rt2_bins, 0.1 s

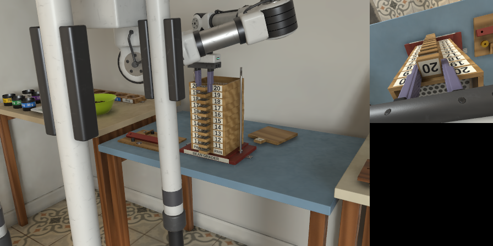R 579 -8 270, -3 0 -100, 8 100 -1, 35. Base. Camera -520 -586 535, 82 49 -30, 51 -86 -4

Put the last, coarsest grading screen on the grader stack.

0 128 128 128 128 128 128 115 128 128 128
